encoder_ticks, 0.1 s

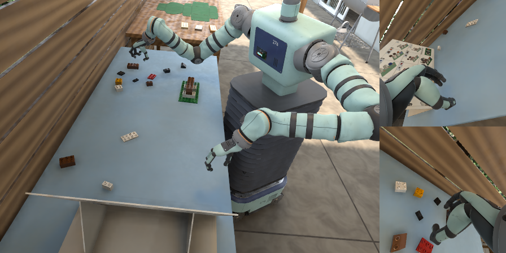R joints 35 30 16 103 53 -135 88, 535 -437 861, -2 5 -100, 67 -74 -5, 27, tips 13 11 94, 14 64 90, 5 37 61. L joints 55 85 -59 118 66 -56 68, 511 300 831, 0 0 -100, -99 17 0, 41, tips 12 -12 104, 18 -66 105, 3 -66 106. Torso joints 186. Base. Camera 885 720 1448, -39 -66 -65, -89 45 9
2450,2395,2229,3221,2651,517,3047,27,13,11,94,14,64,90,5,37,61,2676,3010,1379,3390,2801,1415,2824,41,12,-12,104,18,-66,105,3,-66,106,186,0,0,2048

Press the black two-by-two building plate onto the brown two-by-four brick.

2478,2461,2204,3077,2595,673,2990,23,13,12,91,14,64,90,5,37,61,2676,3010,1379,3390,2801,1415,2824,41,12,-12,104,17,-66,105,3,-66,106,186,0,0,2048
